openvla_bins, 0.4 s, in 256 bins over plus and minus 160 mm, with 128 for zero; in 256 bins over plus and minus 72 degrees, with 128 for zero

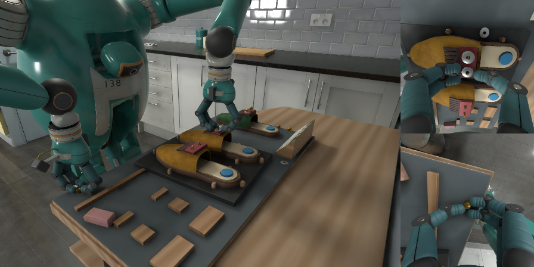R -282 137 603, -1 89 46, -93 -18 32, 4, tips 0 -12 129, 12 11 131, -12 6 130. L 50 -10 716, 0 90 44, 84 24 -49, 21, tips 0 20 130, 12 -18 131, -12 -18 131. Base. Camera 1192, 0 -90 -43

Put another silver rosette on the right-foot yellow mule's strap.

131 109 120 128 128 128 0 128 128 128 128 128 128 128 128 128 141 118 120 128 123 126 43 128 128 128 128 128 128 128 128 128 128 128 128
